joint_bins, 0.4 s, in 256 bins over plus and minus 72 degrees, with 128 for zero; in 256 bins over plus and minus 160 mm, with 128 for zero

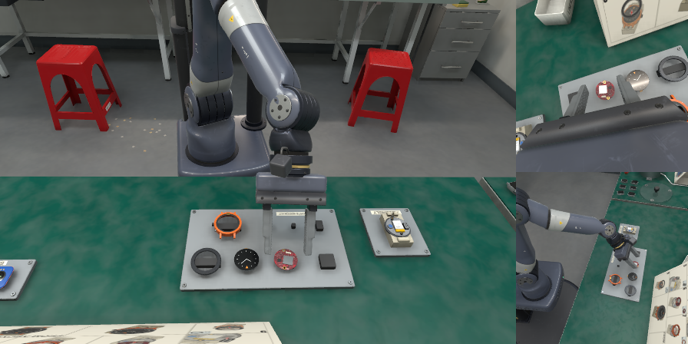R joints -18 19 95 -33 34 -129, 566 91 55, 63 -12 -77, -19 -98 0, 55. Torso joints 284. Camera 861 -35 513, -71 16 -68, 19 98 4

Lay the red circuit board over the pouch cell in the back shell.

128 130 131 122 124 135 128 128
